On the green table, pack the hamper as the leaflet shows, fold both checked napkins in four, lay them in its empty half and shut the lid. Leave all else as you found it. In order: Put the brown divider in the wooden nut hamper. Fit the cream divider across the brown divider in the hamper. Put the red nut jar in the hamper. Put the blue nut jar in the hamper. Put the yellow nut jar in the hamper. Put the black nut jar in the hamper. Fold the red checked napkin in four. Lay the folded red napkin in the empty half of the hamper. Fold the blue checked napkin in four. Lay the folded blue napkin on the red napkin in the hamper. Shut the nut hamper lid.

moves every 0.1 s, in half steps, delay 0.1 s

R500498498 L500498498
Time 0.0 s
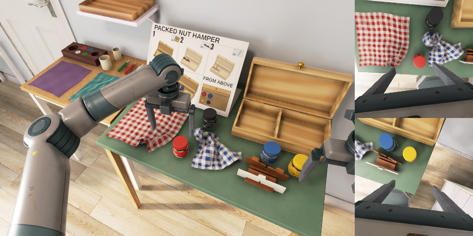C547 R596662328500600500596500473128e648604262 L484664384500600500596500473128e413613339

B502503500
B508510498
B515519496
B523529494
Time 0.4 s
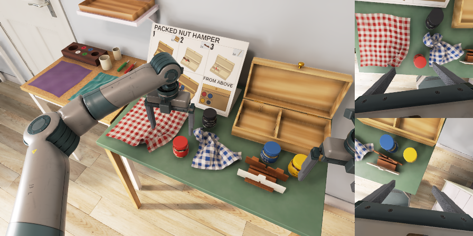C547 R596662330500600500596500473128e647604263 L484663385500600500596500473128e412613341

B530538494
B535545492
B538549491
B540551490
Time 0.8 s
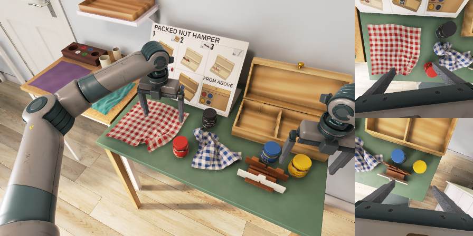C547 R585663346500600500596500471128e637604276 L474664404500600500596500471128e404613358

B541552491
B540550491
B538547491
B533542492
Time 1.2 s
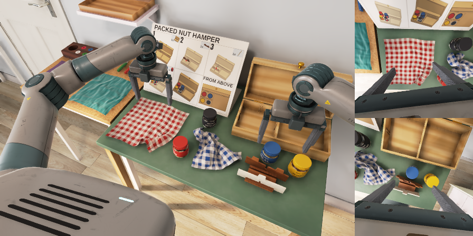C547 R573662365500600500595500468128e623604294 L464664426500600500595500468128e392613383

B528536494
B521527496
B514517497
B506508498
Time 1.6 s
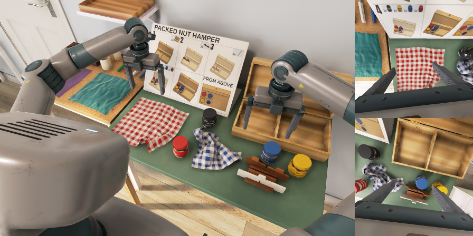C547 R565662379500600500594500467128e613604307 L457665442500600499594500467128e383612401

hold
hold
hold
hold
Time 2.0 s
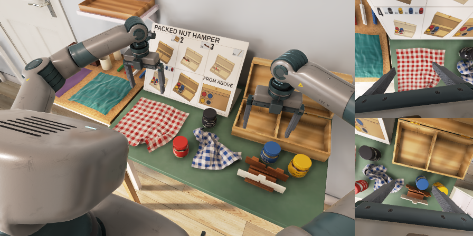C547 R565662379500600500594500466128e612604309 L457664442500600500594500466128e383612403

hold
hold
hold
hold
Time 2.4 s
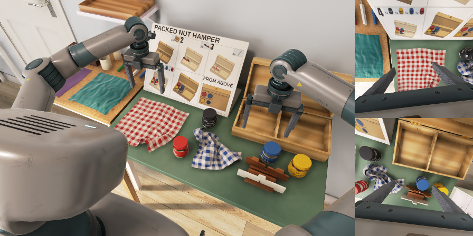C547 R565662379500600500594500466128e612604309 L457664442500600500594500467128e383613403

R499500496500506500460
R500502494500514500460
R500504487500526500460
R501504483500538500460
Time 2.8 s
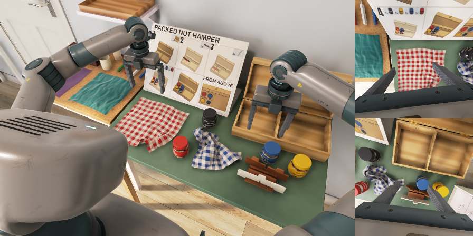C547 R565663379500600500593500463086e612604309 L457664442500600500594500466128e383613403

R502506480500546500460
R501506479500550500461
R501508479500552500500
R501508479500552500500
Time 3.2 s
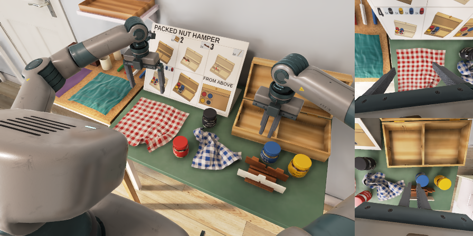C547 R565664376500600500581500441018e613605307 L457664442500600500594500466128e383613403

R501508479500554500500
R501506479500554500500
R501506479500554500500
R501506479500552500500
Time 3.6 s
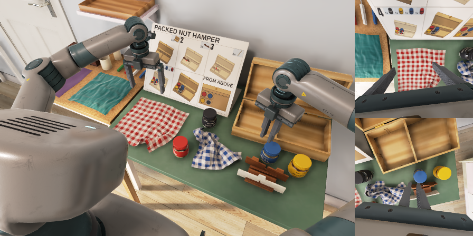C547 R566665373500600500560500420018e614606304 L457664442500600500594500466128e383613403

R501508479500552500500e505498488
R501508479500552500500
R501508479500552500500
R501506479500554500500
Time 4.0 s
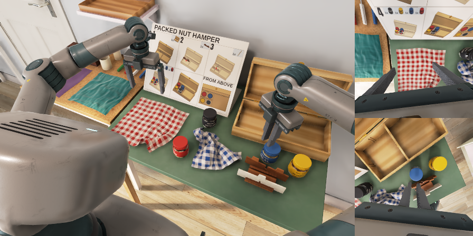C547 R566667370500600500535500406018e616606301 L457664442500600500594500466128e383613403

R501508479500554500500
R501508477500554500500
R501508477500552500500
R501508479500552500500
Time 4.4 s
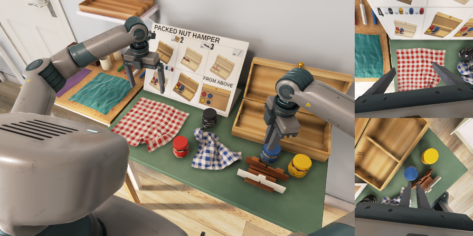C547 R566668367500600500507500400018e617606299 L457664442500600500594500466128e383613403

R501508479500552500500
R501508479500552500500
R502508480500554500500
R503510482500554500500
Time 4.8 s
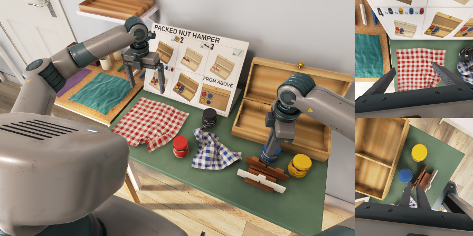C547 R567670363500600500478500402018e618607296 L457664442500600500594500466128e383613403

R501510483499552498500
R501512485499548498500
R501520483500538500500
R501532483500528500500e505510488
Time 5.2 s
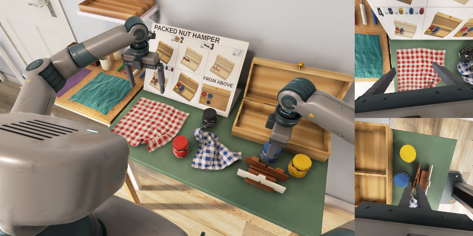C547 R567672361500600500452500412018e619608294 L457664442500600500594500466128e383613403

R499540485
R499542492
R499532496
hold
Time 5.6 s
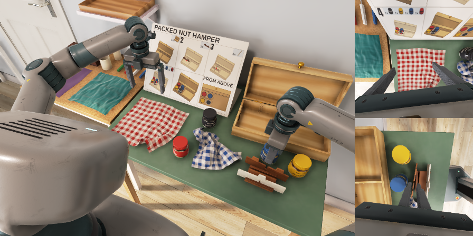C547 R568678359500600500444500417018e619610292 L457664442500600500594500466128e383613403

hold
hold
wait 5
R497496497
hold
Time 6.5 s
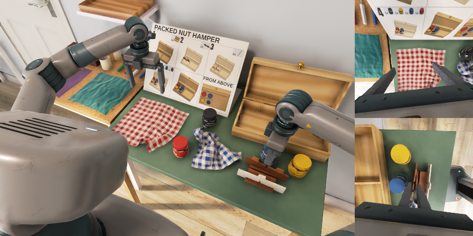C547 R568680359500600500444500417018e619611292 L457664442500600500594500466128e383613403

hold
hold
hold
R499514498
R499530498
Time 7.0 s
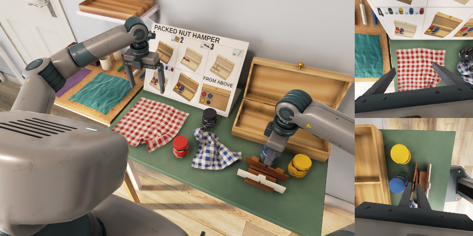C547 R567680359500600500444500417018e619611292 L457664442500600500594500466128e383613403

R499548498
R499556498
R497556499
R497548499
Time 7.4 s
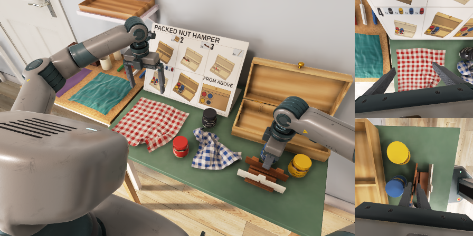C547 R567687359500600500444500417018e619614292 L457664442500600500594500466128e383613403

R499532498
R499516498
hold
hold
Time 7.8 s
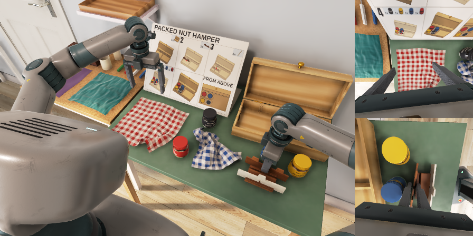C547 R568692359500600500444500417018e619618292 L457664442500600500594500466128e383613403

hold
R497498499500500500483
hold
hold
hold
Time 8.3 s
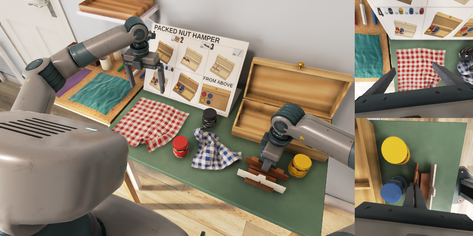C547 R567692359500600500444500417004e619618292 L457664442500600500594500466128e383613403

R499496498
R499480498
R499460498
R499430498
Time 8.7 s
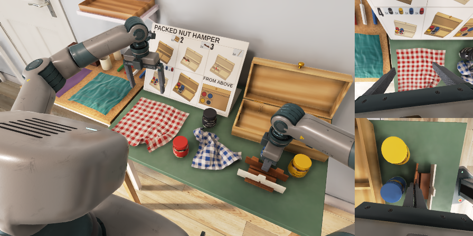C547 R567692359500600500444500417004e619618292 L457664442500600500594500466128e383613403

R499406503e500456506
R499386517e496444520
R502382539499498498500
R504408578499494496500
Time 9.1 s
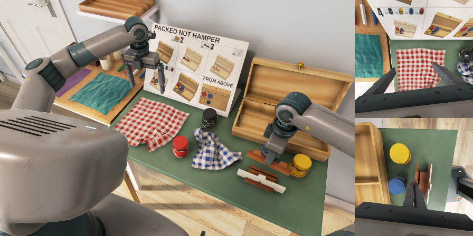C547 R568679360500600500444500417004e619611292 L457664442500600500594500466128e383612403

R507442611496490495500
R508474636496486495500
R510490648498486492500
R511496652499486492500
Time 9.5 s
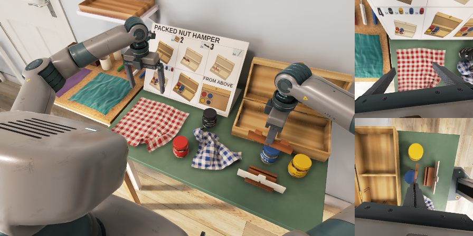C547 R569668374501600498448499415004e614606305 L457664442500600500594500467128e383613403

R511498650499486492500
R512500646499486492500
R510504635499486492500
R508518609500488494500
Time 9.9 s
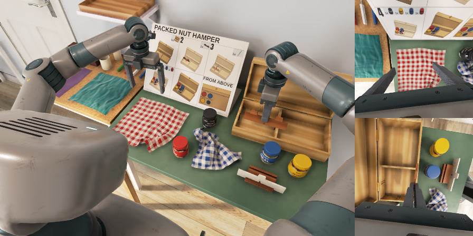C547 R571668398505600496454499411004e603605323 L457664442500600500594500466128e383613403

R506530578
R504542545
R502544520501498497500e480518521
R502532508
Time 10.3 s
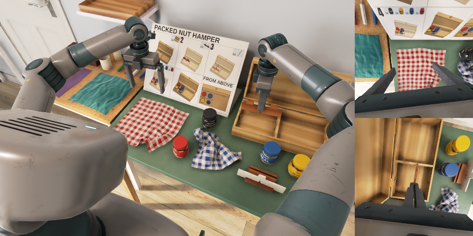C547 R571671413507600496459499409004e593607335 L457664442500600500594500466128e383613403

hold
R499506498
hold
hold
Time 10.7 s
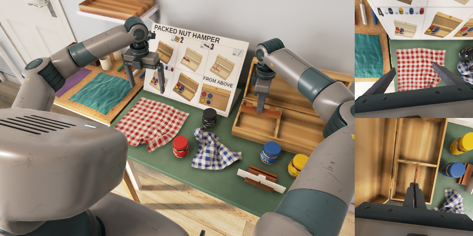C547 R572675414508600496459500409004e592608335 L457664442500600500594500466128e383612403

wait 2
R499498498
R499500498
R499506498
R499514498
R499518498
